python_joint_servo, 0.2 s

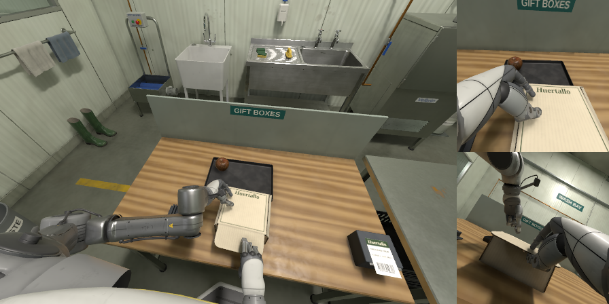R joints -6 26 -77 98 -97 -64 118, 317 12 94, 74 26 -62, 63 4 77, 1, tips 17 42 131, 17 70 134, 7 47 71, -11 45 62. L joints 15 44 -62 126 -3 -65 113, 470 96 129, 7 -57 -82, -93 -33 14, 16, tips 15 -28 135, 17 -74 136, 6 -47 80, -11 -43 71. Torso joints 880. Camera 129 20 779, 66 17 -73, 24 -97 0
right.servo_j([-0.103, 0.449, -1.351, 1.702, -1.699, -1.125, 2.052])
right.gripper.move(0.001)
right.move_thumb(0.017, 0.042, 0.131)
right.move_index(0.017, 0.070, 0.134)
right.move_middle(0.007, 0.047, 0.071)
right.move_ring(-0.011, 0.045, 0.062)
left.servo_j([0.254, 0.766, -1.089, 2.206, -0.044, -1.134, 1.967])
left.gripper.move(0.016)
left.move_thumb(0.015, -0.028, 0.135)
left.move_index(0.017, -0.074, 0.136)
left.move_middle(0.006, -0.047, 0.080)
left.move_ring(-0.011, -0.043, 0.071)
torso.move(0.880)

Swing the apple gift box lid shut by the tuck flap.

right.servo_j([-0.102, 0.447, -1.347, 1.703, -1.690, -1.121, 2.046])
right.gripper.move(0.000)
right.move_thumb(0.015, 0.042, 0.131)
right.move_index(0.017, 0.066, 0.133)
right.move_middle(0.007, 0.048, 0.068)
right.move_ring(-0.011, 0.045, 0.060)
left.move_index(0.016, -0.073, 0.136)
left.move_middle(0.006, -0.047, 0.081)
